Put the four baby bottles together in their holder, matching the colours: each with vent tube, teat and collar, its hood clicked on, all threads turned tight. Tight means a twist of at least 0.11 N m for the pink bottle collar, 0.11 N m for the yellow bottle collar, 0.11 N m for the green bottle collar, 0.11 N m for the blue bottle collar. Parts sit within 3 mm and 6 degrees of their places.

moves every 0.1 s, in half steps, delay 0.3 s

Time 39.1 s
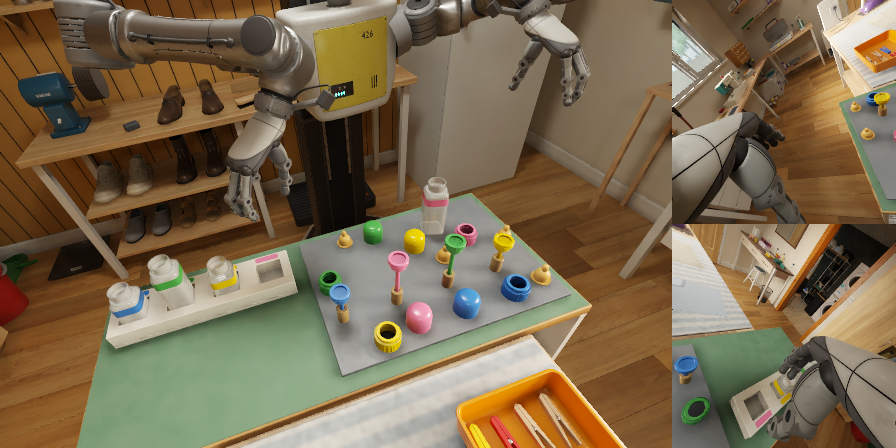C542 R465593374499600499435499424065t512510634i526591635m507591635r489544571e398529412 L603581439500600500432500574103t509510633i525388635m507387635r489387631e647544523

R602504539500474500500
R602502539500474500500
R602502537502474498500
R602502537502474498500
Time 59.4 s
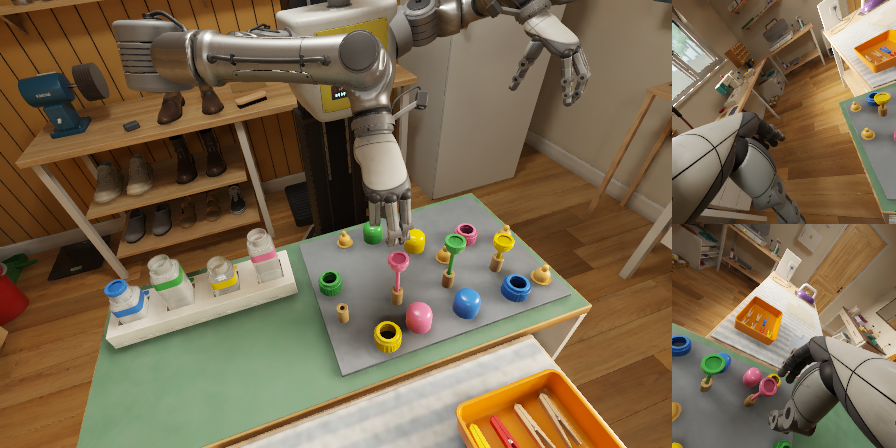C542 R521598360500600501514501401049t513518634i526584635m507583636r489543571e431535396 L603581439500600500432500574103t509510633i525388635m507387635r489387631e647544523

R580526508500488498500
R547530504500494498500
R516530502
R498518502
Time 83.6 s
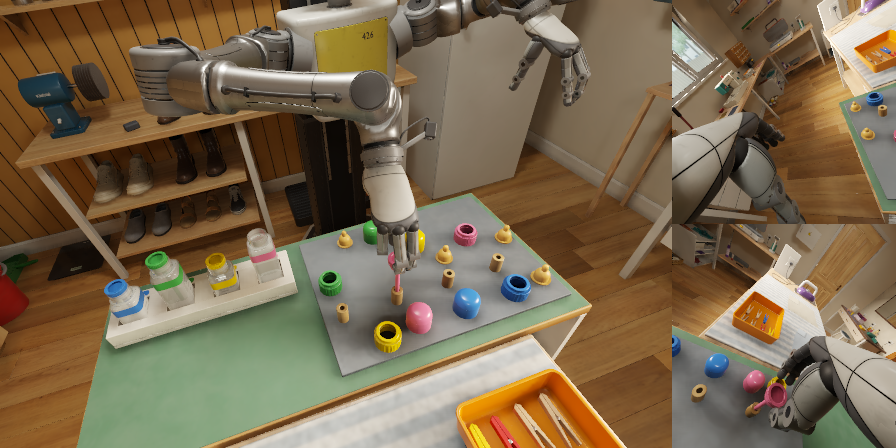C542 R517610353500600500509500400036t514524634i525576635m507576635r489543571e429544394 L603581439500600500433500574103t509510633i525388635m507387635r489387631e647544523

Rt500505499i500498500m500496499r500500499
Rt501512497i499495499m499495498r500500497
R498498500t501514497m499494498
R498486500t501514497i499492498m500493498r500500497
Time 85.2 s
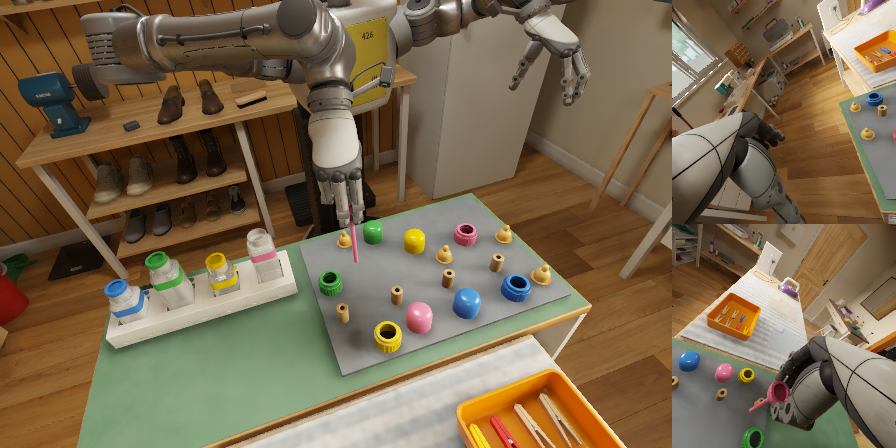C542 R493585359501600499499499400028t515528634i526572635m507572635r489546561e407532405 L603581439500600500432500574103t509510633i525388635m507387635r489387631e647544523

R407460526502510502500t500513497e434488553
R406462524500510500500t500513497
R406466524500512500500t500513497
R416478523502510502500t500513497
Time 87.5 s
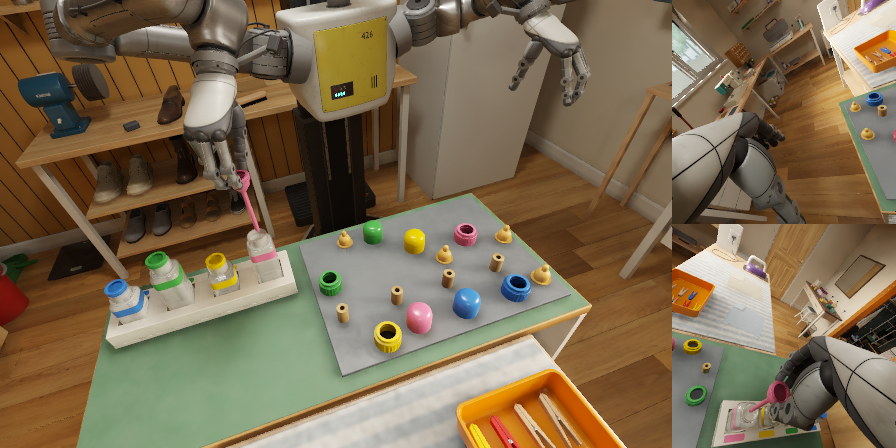C542 R453576370500600500483500401028t515528634i526572635m507572635r489546561e378530431 L603581439500600500433500574103t509510633i525388635m507387635r489387631e647544523

R498572502t500513497
R498574502t500513497
R500568502t500513497
R500560502t500513497
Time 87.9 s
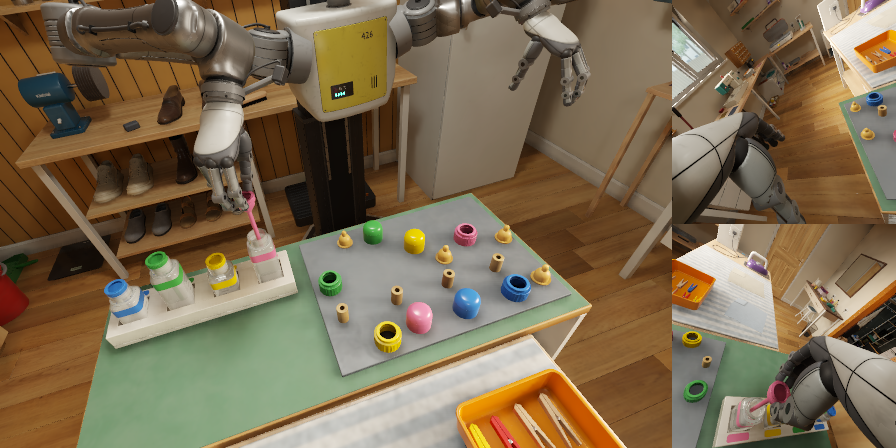C542 R453590369500600500483500401028t515528634i526572635m507572635r489546561e377532430 L603581439500600500432500574103t509510633i525388635m507387635r489387631e647544523

R501546504t500513497
R501532504t500513497
R500520502t500513497
Rt500513497
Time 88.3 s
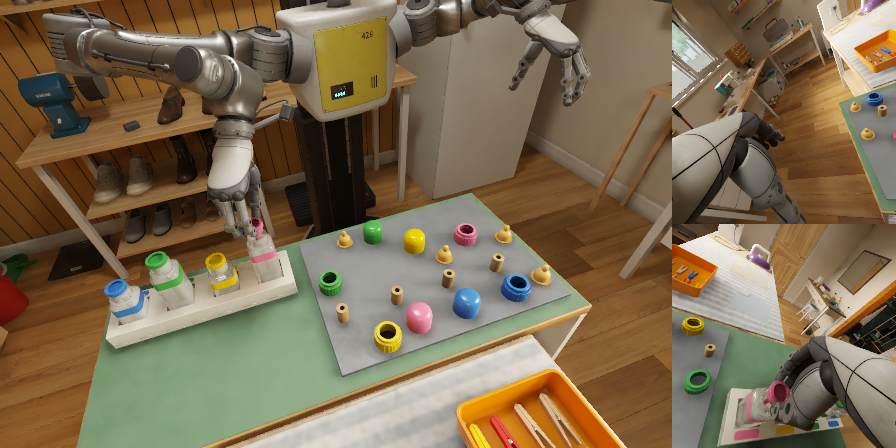C542 R453602369500600500483500401028t515528634i526572635m507572635r489546561e377535428 L603581439500600500432500574103t509510633i525388635m507387635r489387631e647544523

Rt500513497
Rt500513497
Rt500513497
Rt500507499i499496499m500497499
R498498502t500501500i500500501m500500501
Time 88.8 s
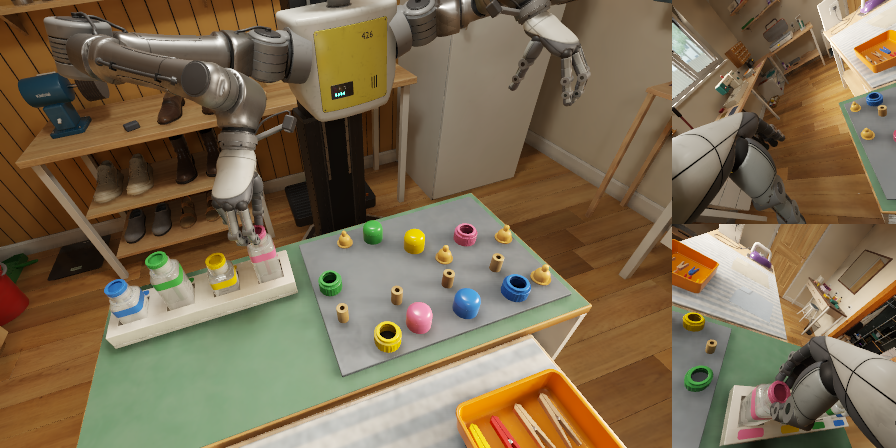C542 R453606369500600500483500401029t515527634i526573636m507572636r489546561e378536427 L603581439500600500432500574103t509510633i525388635m507387635r489387631e647544523

Rt500499500i500501500m500501500
R500498502
Ri500501499m500501499
Rt500499500i500501500m500501500
R501492504t499496500i500506500m500506500
R501480504t499491500i500508500m500510500r500498505
R511474511500502500500t499493500i500507500m500508500r500499506e507488495
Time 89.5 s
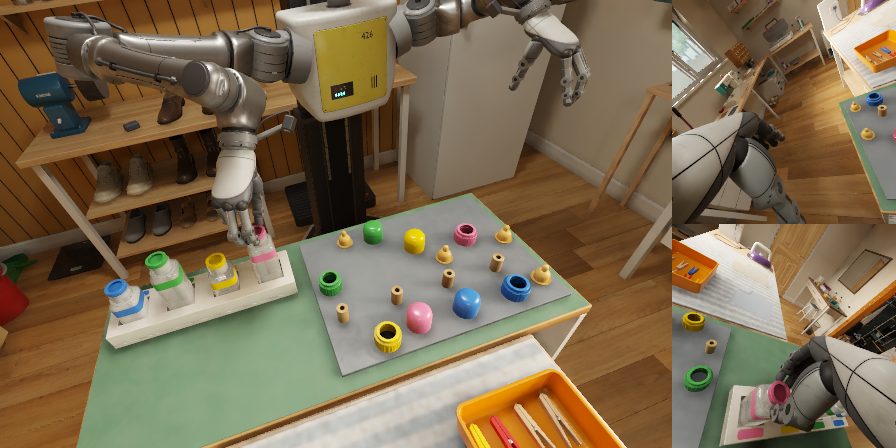C542 R453606369500600500483500401032t514526634i526574635m507574635r489546561e378536427 L603581439500600500432500574103t509510633i525388635m507387635r489387631e647544523

R531474520500506500500t499497500i500504500r500499506
R555482533500512500500t501504500i500498500m500497500r500499505
R572496543500520500500t501504500r500498504
R581510550500524500500r500499503
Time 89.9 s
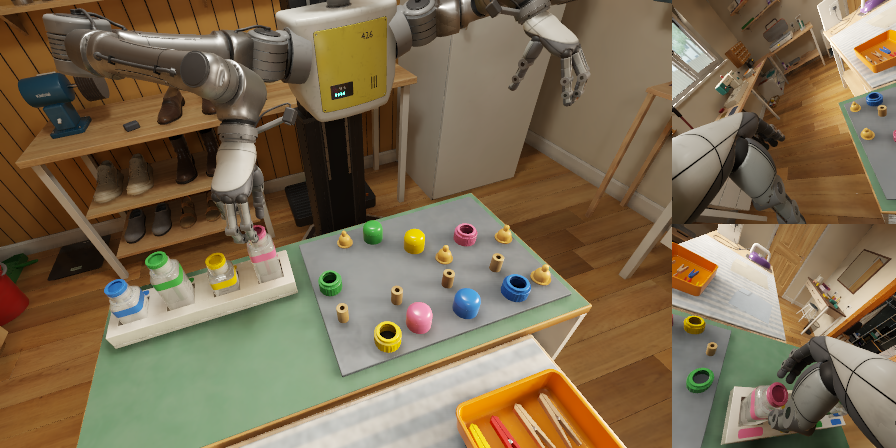C542 R455601371500600500481500402048t513518634i526582635m507583635r489545566e379534426 L603581439500600500432500574103t509510633i525388635m507387635r489387631e647544523

R583518552500524500500
R579526550500524502500r500500501e607508423
R577532548500524502500
R573542547500524500500
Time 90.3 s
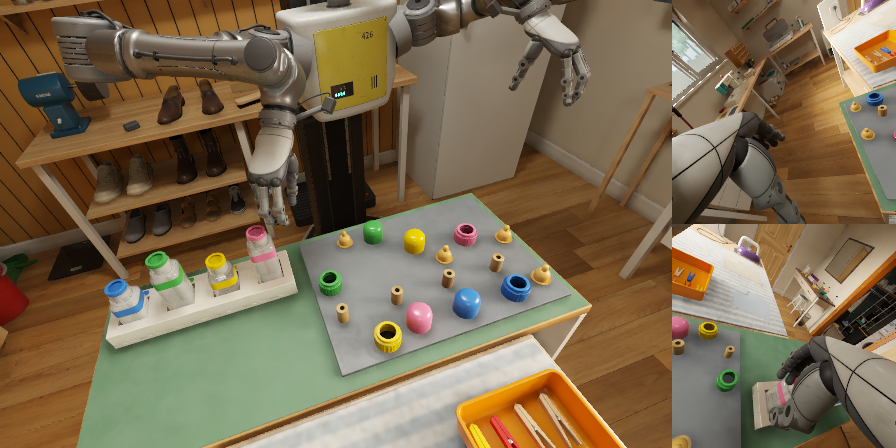C542 R472603381500600499465500406041t514522634i526580635m507580635r489543571e396535411 L603581439500600500432500574103t509510633i525388635m507387635r489387631e647544523

R566556544502524500500e616526448
R553564533502522500500e606510464
R537568523500518500500e585508475
R518560516500512498500e554518485
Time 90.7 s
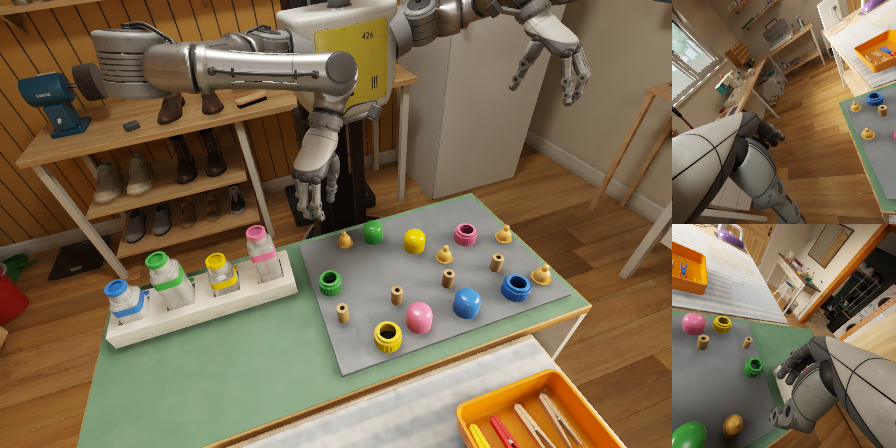C542 R488613391500600500449500414041t514522634i526580635m507580635r489543571e420539398 L603581439500600500432500574103t509510633i525388635m507387635r489387631e647544523

R505540507500506498500
R498522502
hold
hold
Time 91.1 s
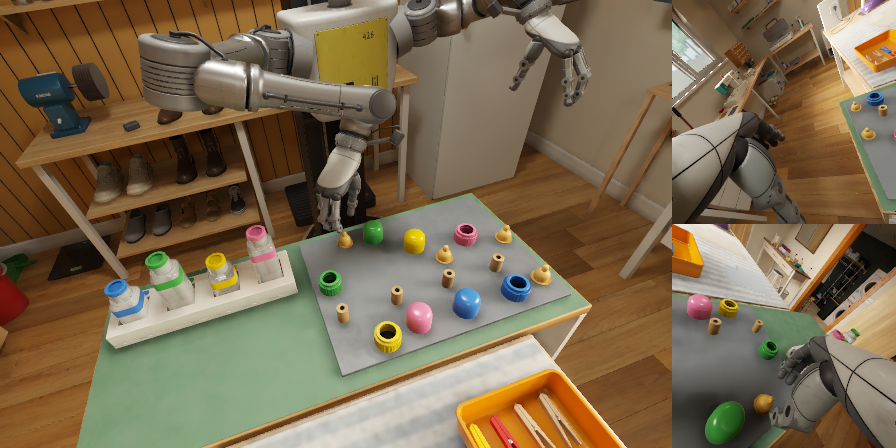C542 R493625394500600500440500420041t514522634i526579635m507580635r489543571e433542394 L603581439500600500432500574103t509510633i525388635m507387635r489387631e647544523

hold
hold
hold
R496500501
hold
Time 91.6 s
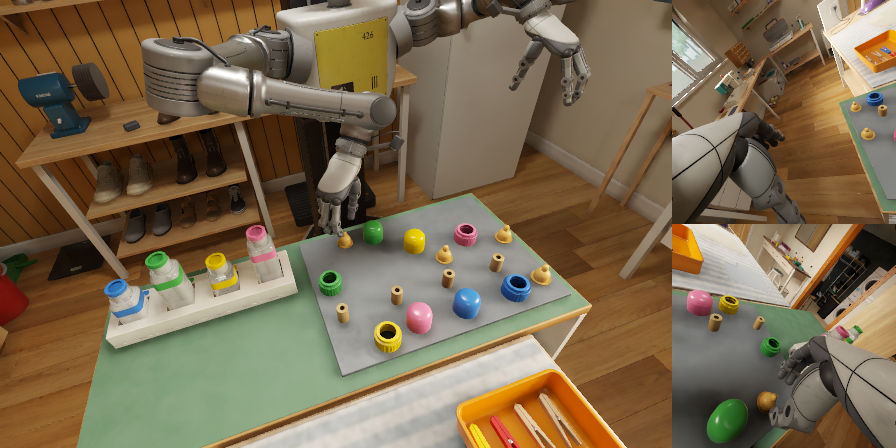C542 R493626394500600500440500420041t514522634i526579635m507580635r489543571e433543394 L603581439500600500432500574103t509510633i525388635m507387635r489387631e647544523

hold
hold
R498508502
R498520502t500502500i500498500m500498500
R498536500t501505500i500495500m500495500
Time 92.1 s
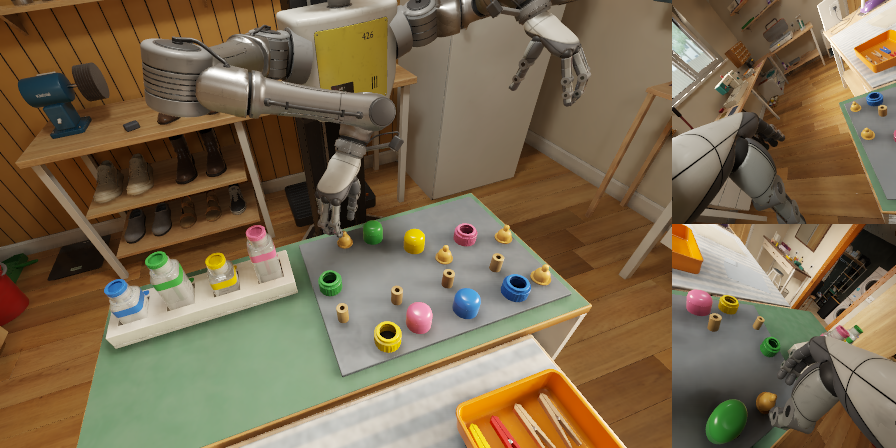C542 R493626394500600500440500420041t514522634i526579635m507580635r489543571e433543394 L603581439500600500432500574103t509510633i525388635m507387635r489387631e647544523

R498544500t501508500i500492500m500492500
R498540502500500500500t502510500i500490500m500490500
R498526502t500501500i500499500m500499500
R498512502t500506499i499497499m500497499r500500499
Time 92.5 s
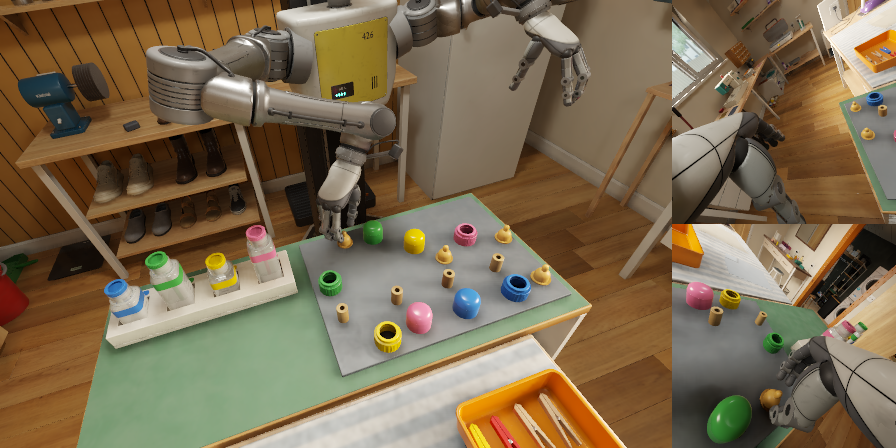C542 R493634394500600500440500420032t515527634i526574635m507575635r489543571e434547393 L603581439500600500432500574103t509510633i525388635m507387635r489387631e647544523

R498504502t500499500i500497500m500497500r500500501
Rt500501500i500499500m500499500r500500501
Rt500506498i499498499m500498499r500500499
R498496500t501513497i499496499m499496498r500500497
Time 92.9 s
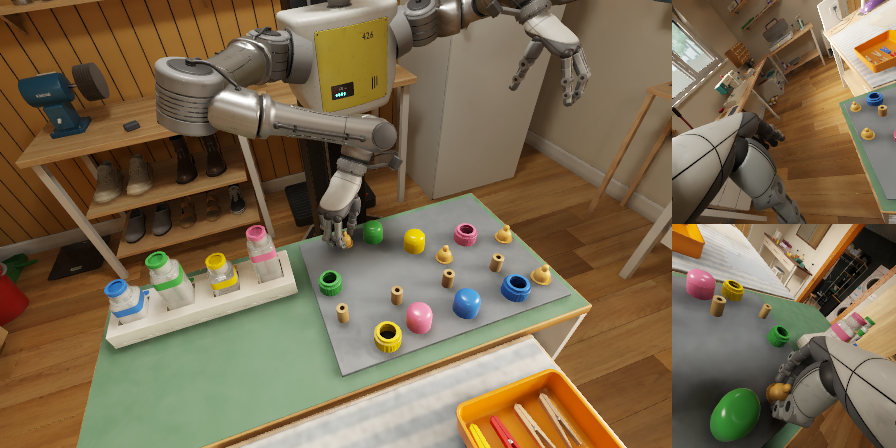C542 R493637394500600500440500420022t515532634i526570635m507570635r489543571e435550392 L603581439500600500433500574103t509510633i525388635m507387635r489387631e647544523

R498484500t501513497i499495499m499495498r500500497
R498466502t501512497i499493498m500494498r500500497
R494440501t500511497i499492498m500493498r500500497
R485420496t500511497r500500497
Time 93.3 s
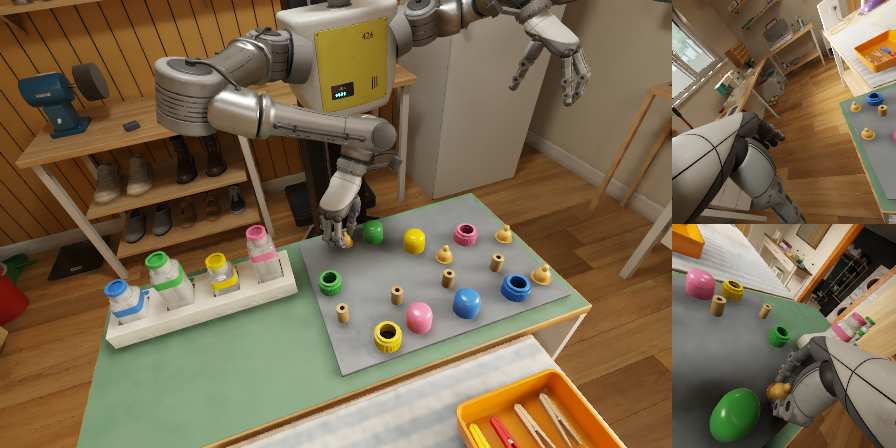C542 R493637394500600500440500420019t516534634i525570635m507569635r489543569e435550392 L603581439500600500432500574103t509510633i525388635m507387635r489387631e647544523

R473408491t500511497i499492498r500500497
R460406485t500512497r500501497
R447412479t500512497r500501497
R434422472t500512496i499493498r500501497
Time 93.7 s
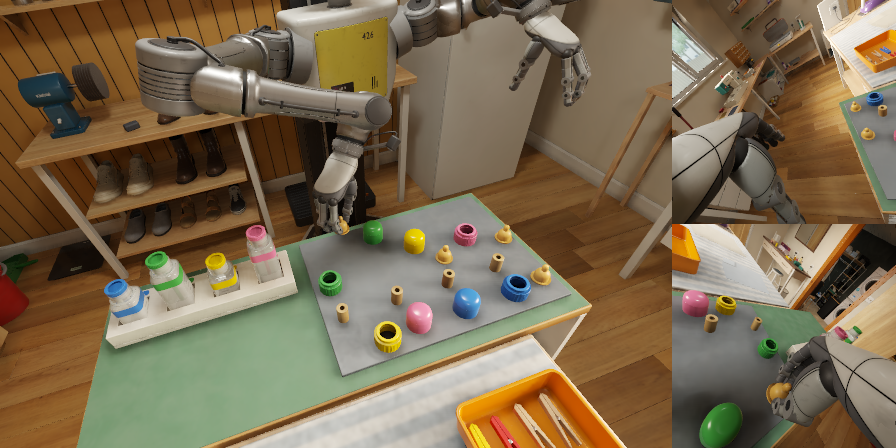C542 R491623393500600500440500420018t516534634i526569635m507568635r489543566e431543394 L603581439500600500433500574103t509510633i525388635m507387635r489387631e647544523

R421436468500498500500t500513496
R415446465t500513496r500501498
R408456464t500512496e411484560
R406464462t500512496r500502499
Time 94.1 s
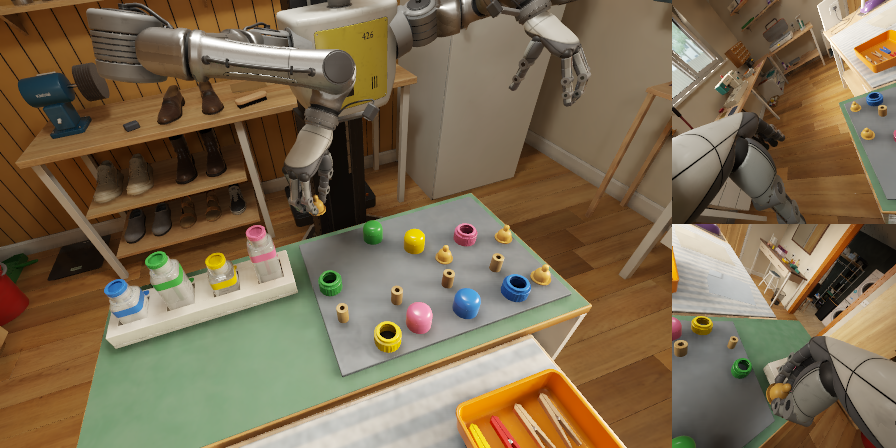C542 R476604387500600500441500419018t516534634i526568635m506568635r489545562e408531405 L603581439500600500433500574103t509510633i525388635m507387635r489387631e647544523

R406474462t500512496
R404480460t500512497
R402484460t500512497
R402488460t500512497
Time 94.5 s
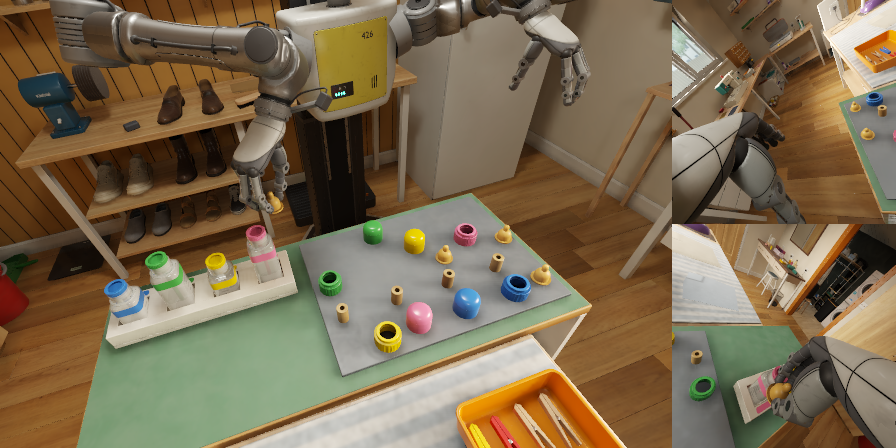C542 R456596378500600500441500419018t516534633i526568635m506568635r489547560e388529419 L603581439500600500433500574103t509510633i525388635m507387635r489387631e647544523

R402492460t500512496
R402496460t500512496
R404498460t500512496
R402500460498498502500t499512497
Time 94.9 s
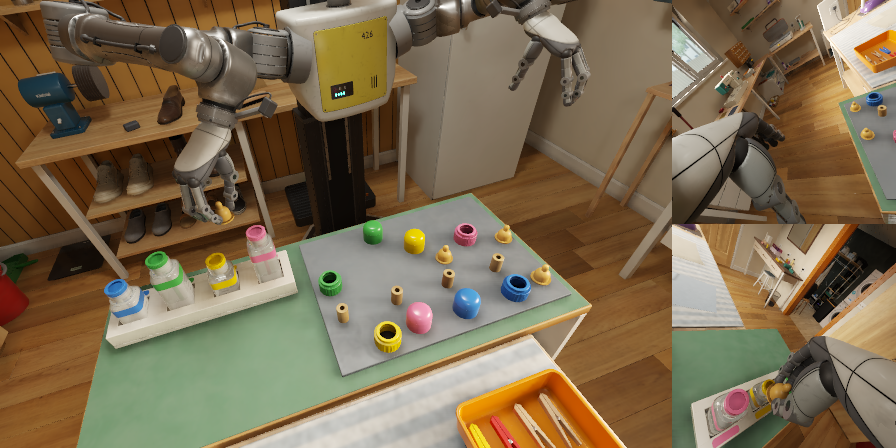C542 R435594369500600501441501419018t516533634i526568635m506568635r489547560e375531433 L603581439500600500433500574103t509510633i525388635m507387635r489387631e647544523

R402504462t499512497
R404508462498500500500t499512497
R404514462t499512497m500495498
R408524462t499512496
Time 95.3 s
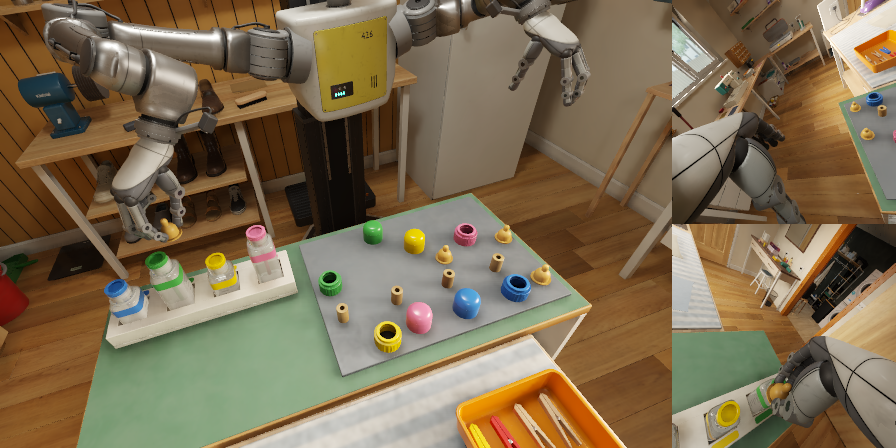C542 R414594360500600501442500418018t516533634i526568635m506568635r489547560e368533443 L603581439500600500433500574103t509510633i525388635m507387635r489387631e647544523

R421538466t499512496
R440550474t499512496
R466546486t499512497
R490534497t499512497
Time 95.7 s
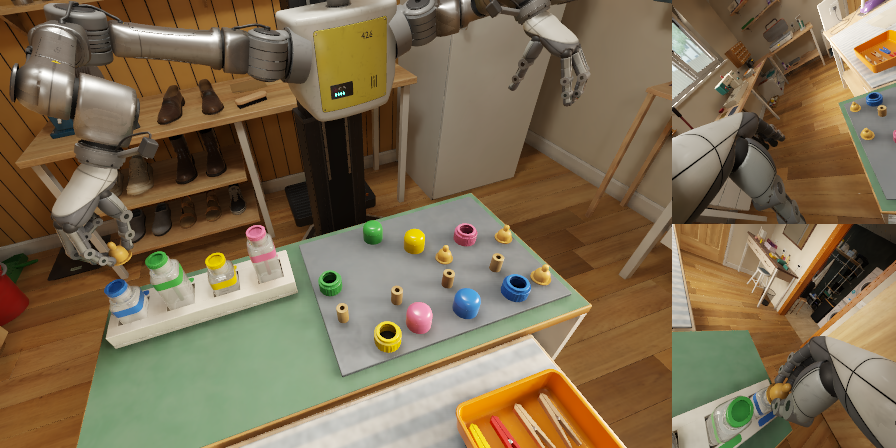C542 R396599352500600501442501419018t516533634i526568635m507568635r489547560e366534447 L603581439500600500433500574103t509510633i525388635m507387635r489387631e647544523

R502516502t499512497
R503504504t499512497
Rt499512496
Rt499512496
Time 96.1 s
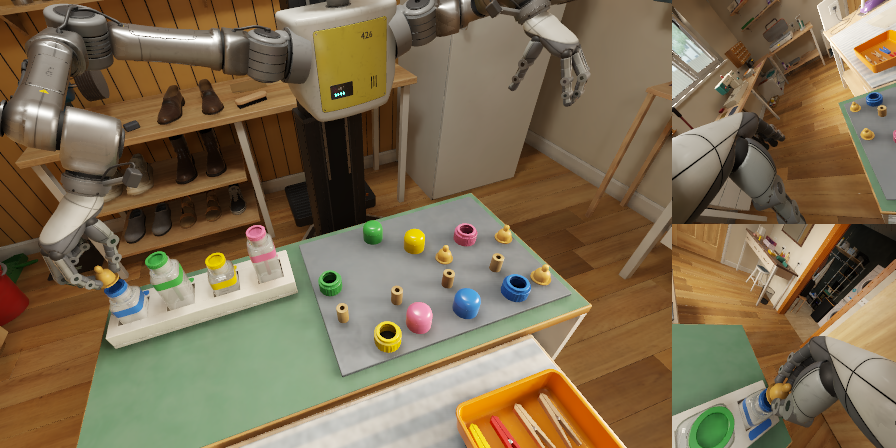C542 R389608349500600500442500419018t516533634i526568635m507568635r489547560e366534446 L603581439500600500432500574103t509510633i525388635m507387635r489387631e647544523

Rt499512496
Rt499512497
R504496503t499512497
R506496503t499512497
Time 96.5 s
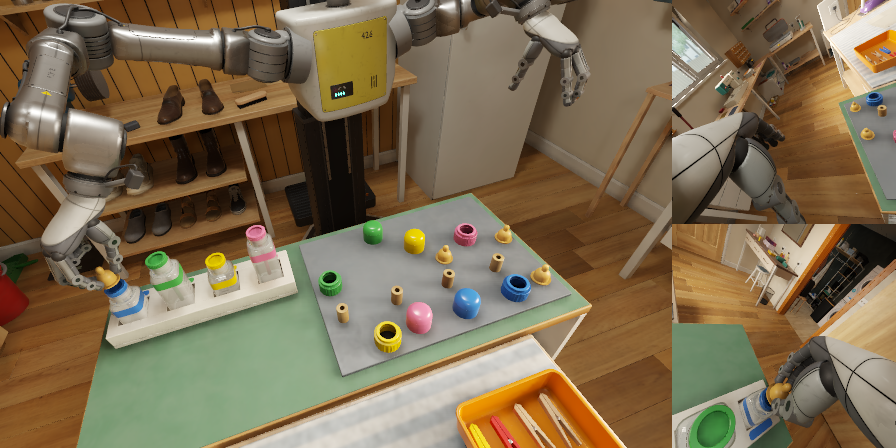C542 R389608349500600500442500419018t516533633i526568635m507568635r489547560e366535446 L603581439500600500433500574103t509510633i525388635m507387635r489387631e647544523

R504496503t498512497
Rt498512497
Rt498512496
Rt498512496
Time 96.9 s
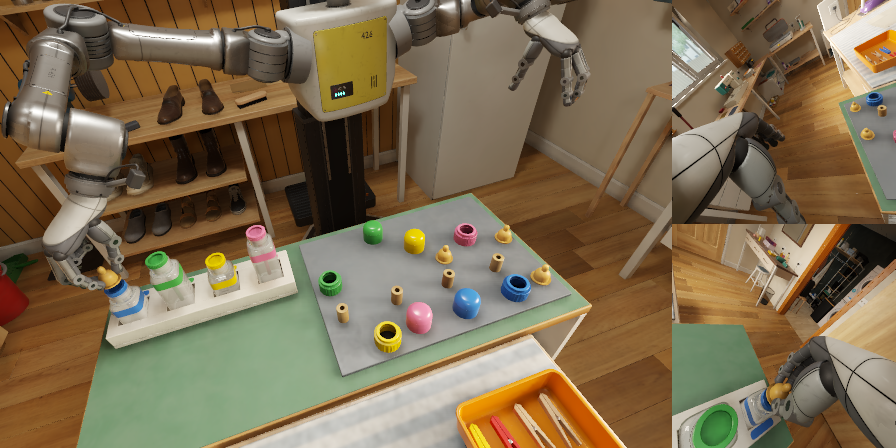C542 R389608349500600500442500419018t516533634i526568635m507568635r489547560e366535446 L603581439500600500433500574103t509510633i525388635m507387635r489387631e647544523

R500500502t498512496
R498504502t498512497
R496508503t498512497
R499510504t498512497
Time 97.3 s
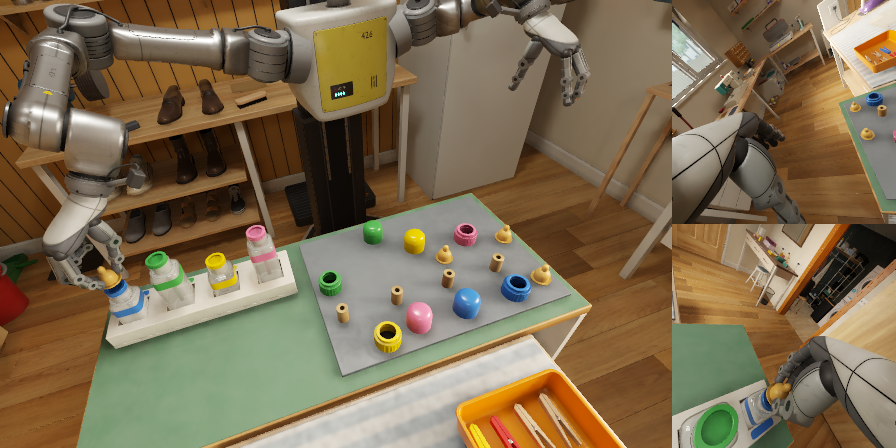C542 R389608349500600500442500419018t516533634i526568635m507568635r489547560e366535446 L603581439500600500432500574103t509510633i525388635m507387635r489387631e647544523

R501512504t498512496
R500510502t498512496
R500506502t498512496
R501502504t498512497
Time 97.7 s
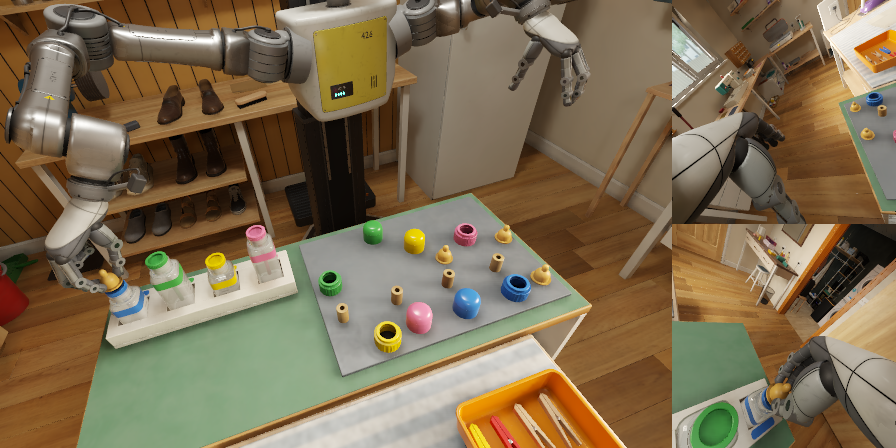C542 R389611349500600500442500419018t516533634i526568635m507568635r489547560e366535446 L603581439500600500432500574103t509510633i525388635m507387635r489387631e647544523

Rt498512497
Rt498512497
Rt498512496
Rt498512496
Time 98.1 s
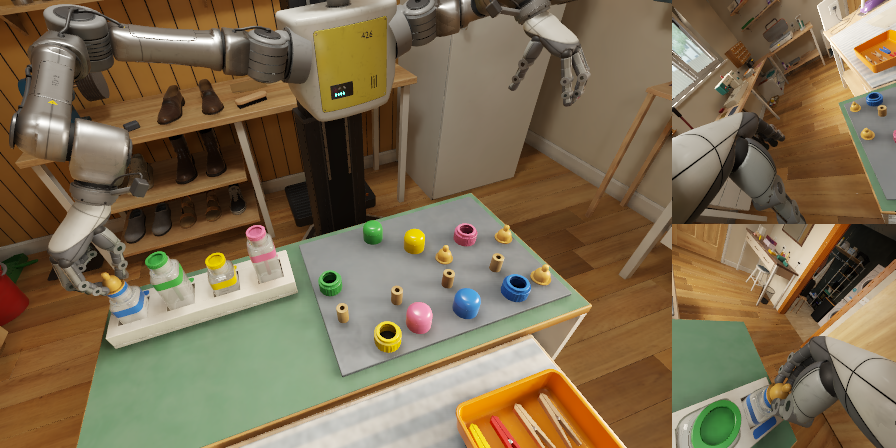C542 R389612349500600500442500419019t516533634i526568635m507568635r489547560e366535445 L603581439500600500432500574103t509510633i525388635m507387635r489387631e647544523

Rt498512496
Rt498509498i499495499m500496499
Rt499503500i500498500m500499500
R500496502t500499500i500501500m500501500
hold
Ri500501500m500501500
Rt500499500i500501500m500501500
R503494504t500497500i500503500m500503500
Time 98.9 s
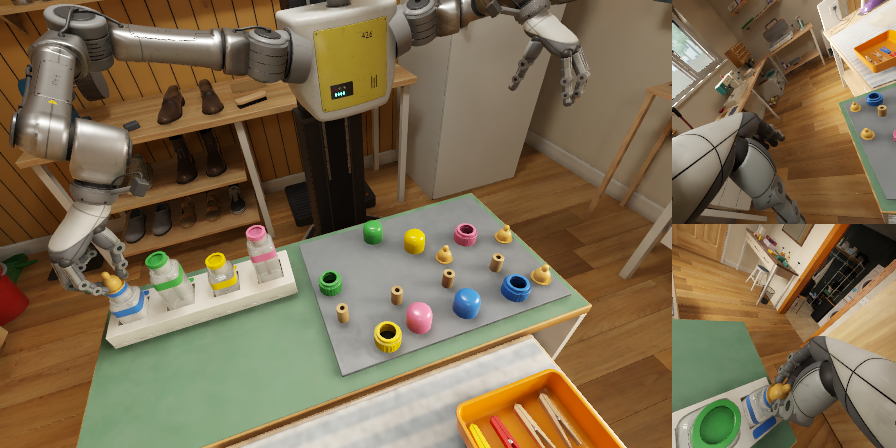C542 R389612349500600500442500419021t515531634i526569635m507569635r489547560e366535445 L603581439500600500432500574103t509510633i525388635m507387635r489387631e647544523

R503482504t499493500i500508500m500508500r500499503
R506468503500498500500m500508500r500497506
R523448503500494500500r500497507
R545436504500490500500t500498500r500498507
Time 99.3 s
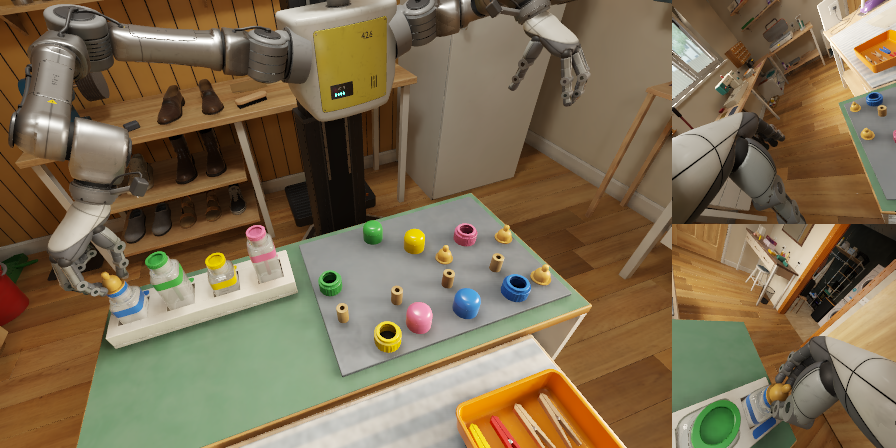C542 R389610349500600500442500419029t515528634i526573635m507573635r489547561e366535446 L603581439500600500432500574103t509510633i525388635m507387635r489387631e647544523

R571444507500486500500
R594462508500484500500r500500503
R606478508500484500500
R608492510500484500500r500500501
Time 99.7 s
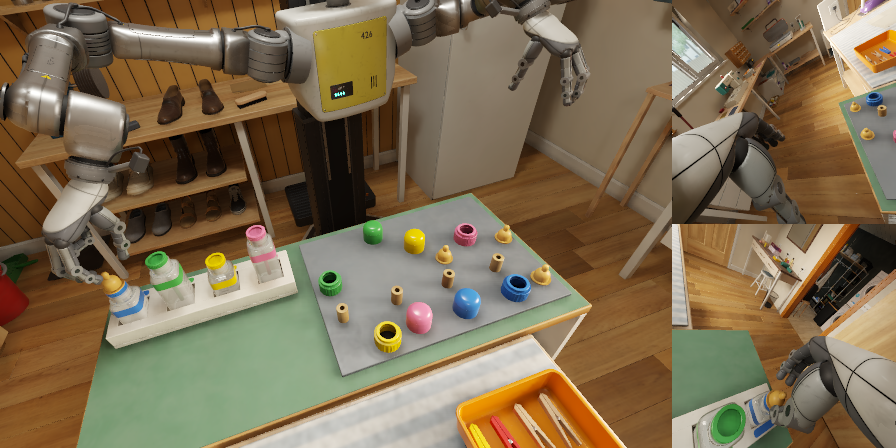C542 R398599350500600500448500415038t514524634i526578635m507578635r489543570e366534446 L603581439500600500432500574103t509510633i525388635m507387635r489387631e647544523

R608502510500484500500
R608506510502484500500
R608510510502484498500e539500444
R606512510500484498500t500499500i500501500m500501500e543498444
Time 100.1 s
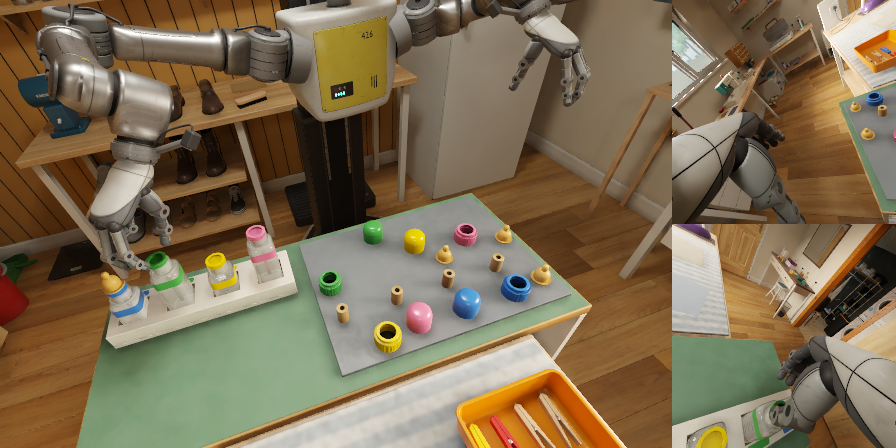C542 R421597351499600500458499409038t514524634i526578635m507578635r489543571e371534437 L603581439500600500432500574103t509510633i525388635m507387635r489387631e647544523

R608510510500482500500
R606512510500482500500
R606512508500484498500
R606512508500484500500
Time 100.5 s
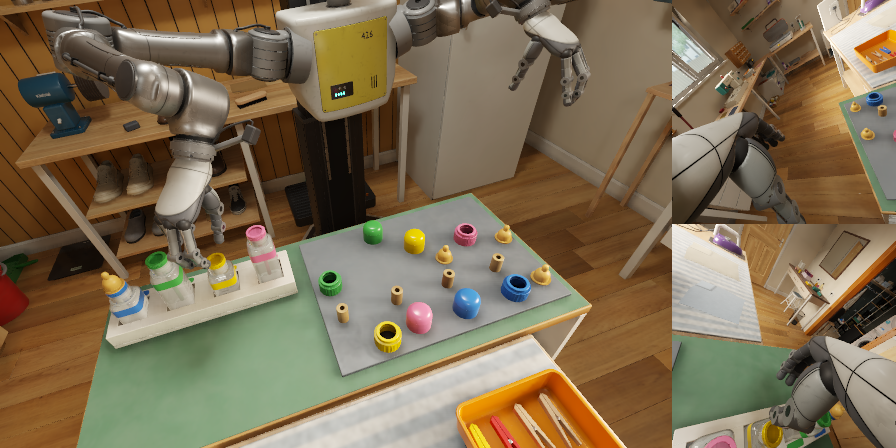C542 R444600353500600500470500405040t514523634i526579635m507579635r489543571e380534425 L603581439500600500432500574103t509510633i525388635m507387635r489387631e647544523

R606512508500484500500
R606510510500484498500e572502446
R606510510500484498500
R606510510498484500500
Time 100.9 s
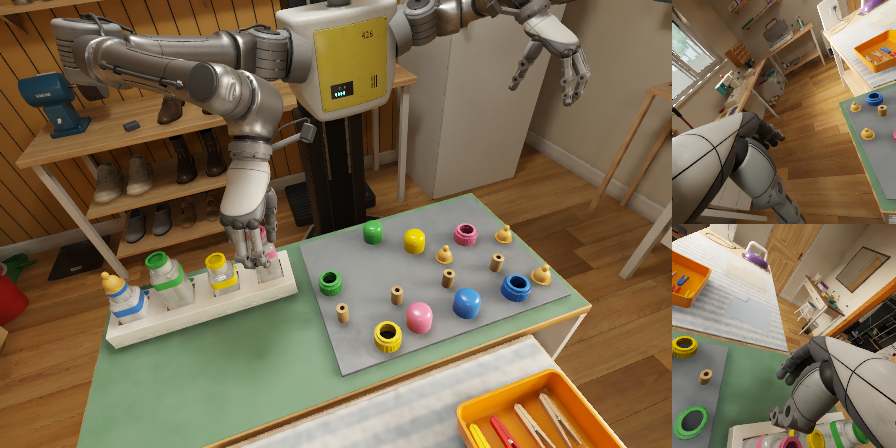C542 R467603354499600500482500402040t514523634i526579635m507579635r489543571e393536413 L603581439500600500432500574103t509510633i525388635m507387635r489387631e647544523

R606512508498484500500
R604512509500482498500
R604512510500482498500
R604512510500484498500
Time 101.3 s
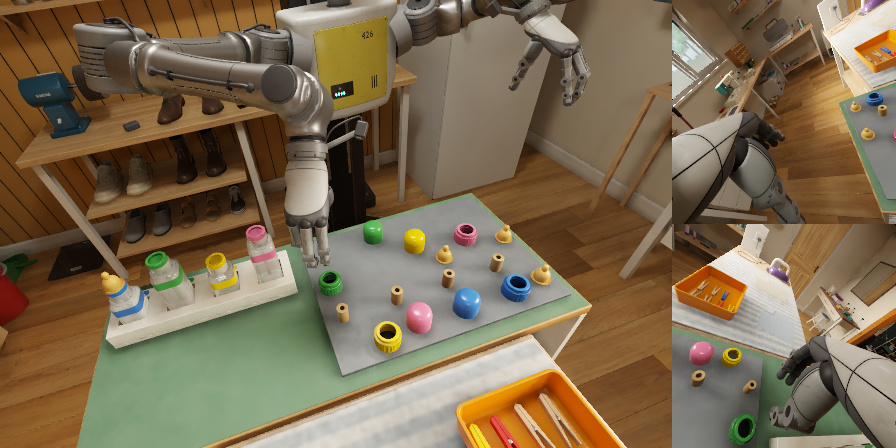C542 R488606356499600500492500400040t514523634i526579635m507579635r489543571e405536405 L603581439500600500432500574103t509510633i525388635m507387635r489387631e647544523

R606510508500484498500
R606512508498484498500e592514476
R604512509498484500500e592512482
R604512509500484500500e591516486
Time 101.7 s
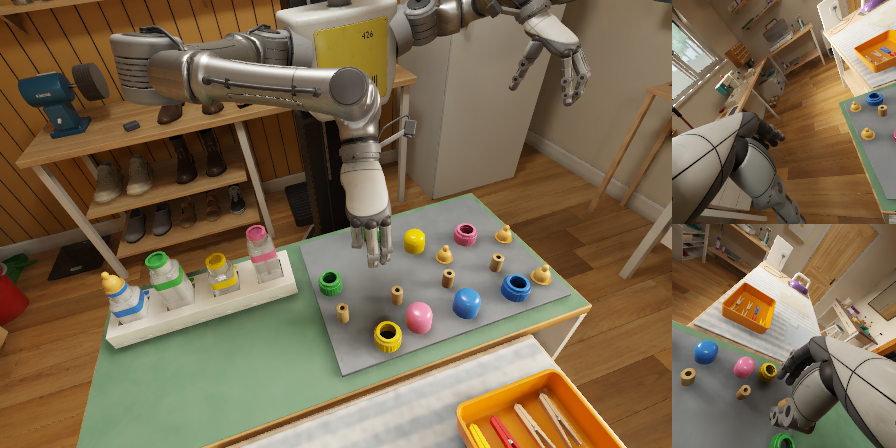C542 R514609358500600501506501400040t514523634i526579635m507579635r489543571e427540396 L603581439500600500432500574103t509510633i525388635m507387635r489387631e647544523

R604512509500484498500
R604510509498482498500
R604510509498484498500
R604512509500484498500
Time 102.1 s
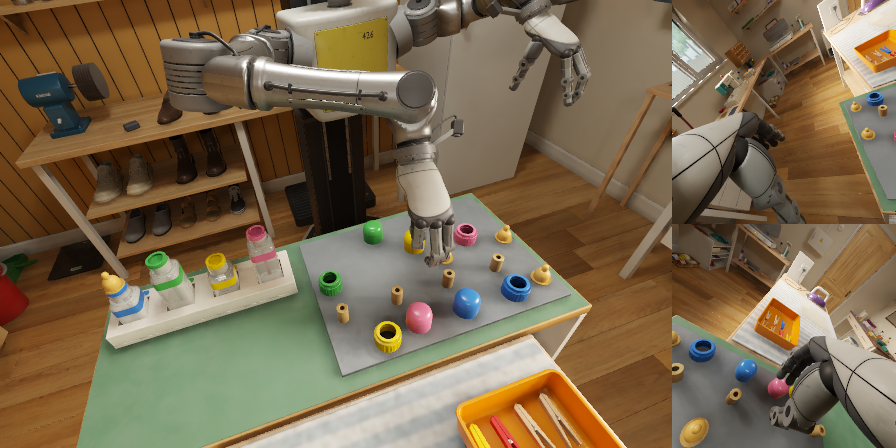C542 R537612359499600501518501402040t514523634i526579635m507579635r489543571e447543393 L603581439500600500432500574103t509510633i525388635m507387635r489387631e647544523

R604512507500484498500
R602512507498484498500
R602514509497484496500
R602518507497484496500
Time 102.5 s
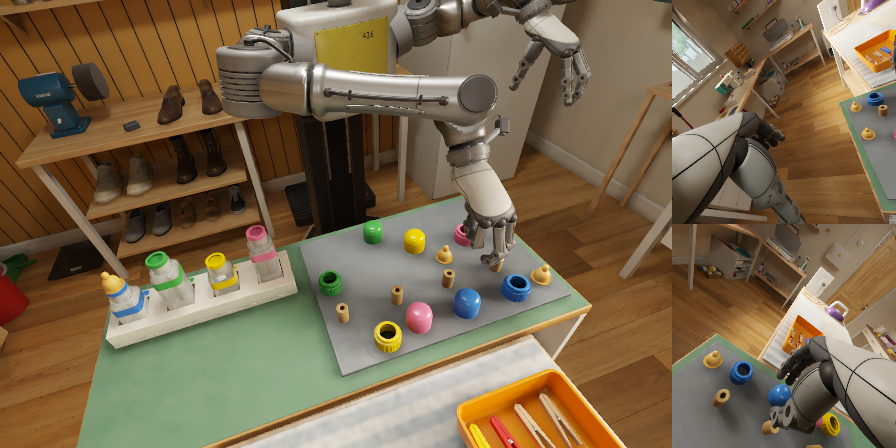C542 R560615361499600501530501405040t514523634i526579635m507579635r489543571e467548394 L603581439500600500432500574103t509510633i525388635m507387635r489387631e647544523

R592526506498484498500
R575534506498488498500
R545536502500494498500
R514530500
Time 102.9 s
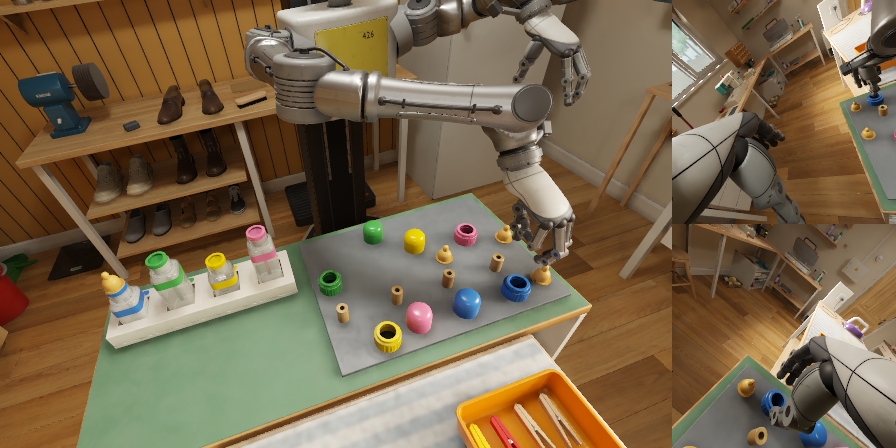C542 R580619362499600500540501408040t514523634i526579635m507579635r489543571e482552397 L603581439500600500432500574103t509510633i525388635m507387635r489387631e647544523

R498518498
hold
R496498501498500498500
hold
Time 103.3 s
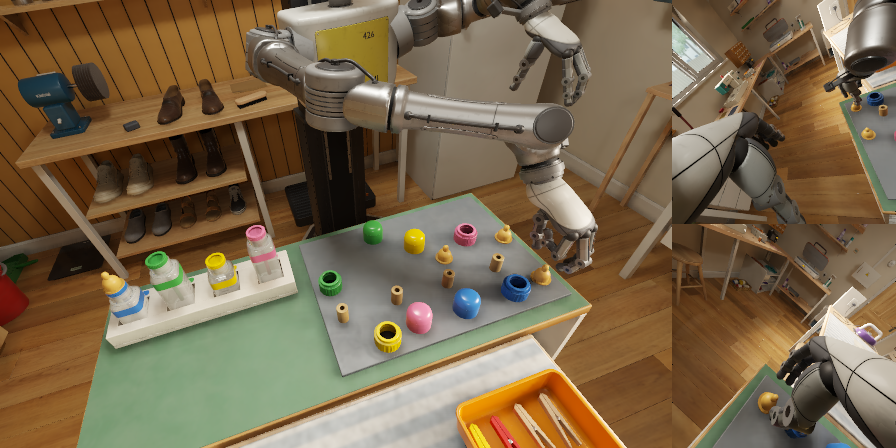C542 R589626363499600501544501410040t514523634i526579635m507579635r489543571e493559402 L603581439500600500433500574103t509510633i525388635m507387635r489387631e647544523

hold
hold
hold
hold
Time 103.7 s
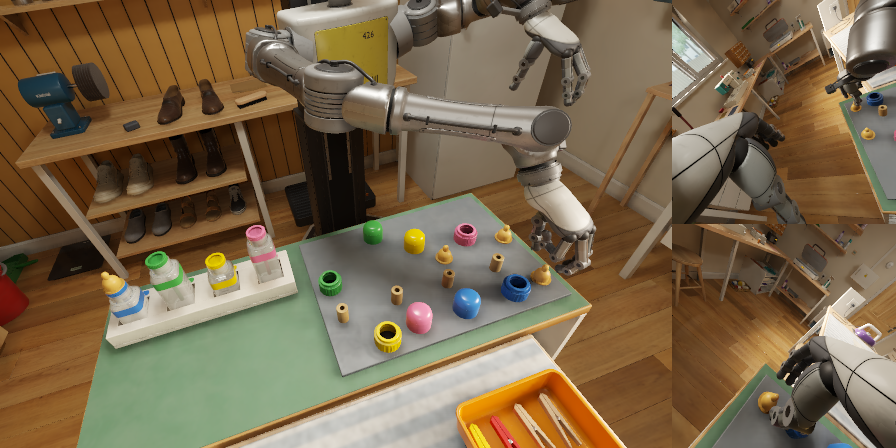C542 R589626363500600500544500410040t514523634i526579635m507579635r489543571e493559401 L603581439500600500432500574103t509510633i525388635m507387635r489387631e647544523

R492498499
hold
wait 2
R496508501
R496520499t500501500i500498500m500499500
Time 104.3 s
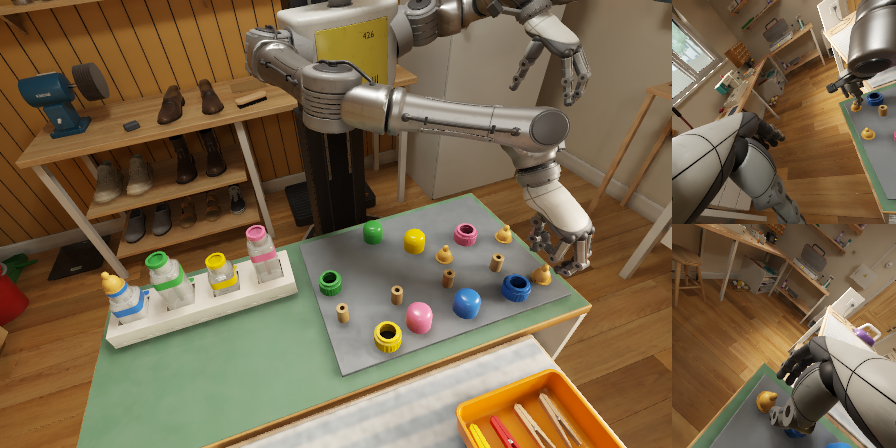C542 R588626362500600500544500410040t514523634i526579635m507579635r489543571e492559401 L603581439500600500433500574103t509510633i525388635m507387635r489387631e647544523

R496534499t501505500i500494500m500495500
R496542501t501508500i500491500m500492500
R496538501t502510500i500490500m500490500
R496526503t501508500i500494500m500495500
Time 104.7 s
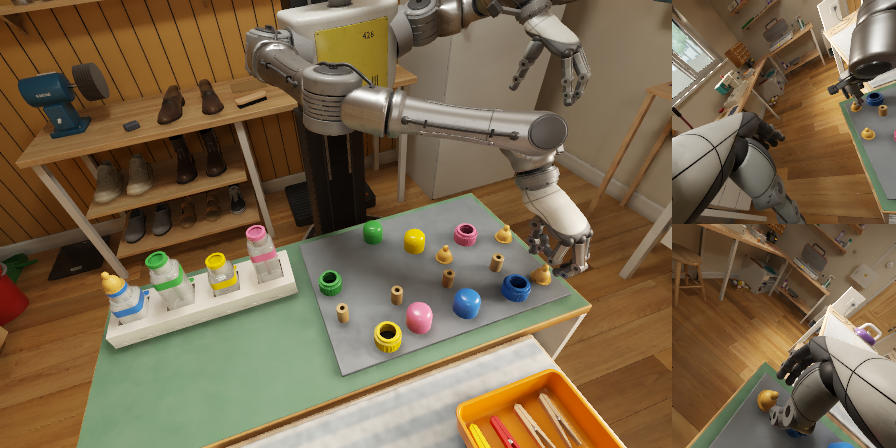C542 R588629362500600500544500410039t514523634i526578635m507579635r489543571e492561401 L603581439500600500432500574103t509510633i525388635m507387635r489387631e647544523

R496512503t500502500i500496500m500495500
Rt500499500m500499500
Rt500505498i499496498m500496498r500500499
Rt501512497i499495498m500495498r500500497
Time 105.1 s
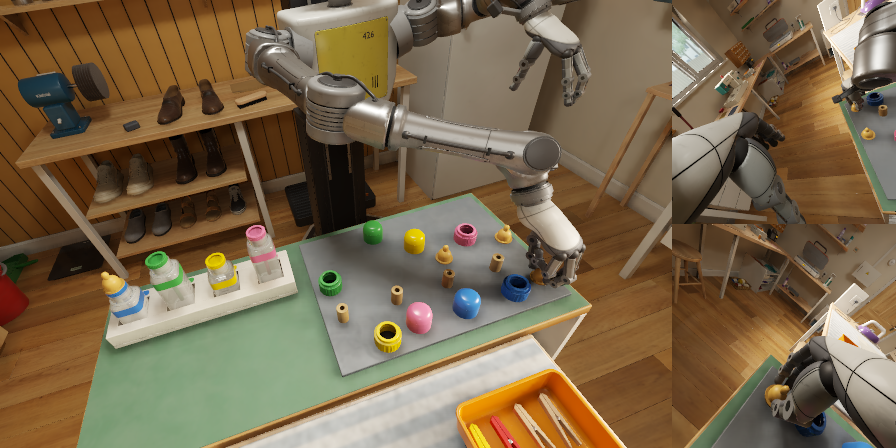C542 R588637362500600500544500410020t516532634i526568636m507570635r489543571e493565402 L603581439500600500433500574103t509510633i525388635m507387635r489387631e647544523

Rt501514496i499495498m500495498
Rt501514496i499494498m500494498r500500497
R498490502t501513497r500500497
R496478501t501512497r500500497
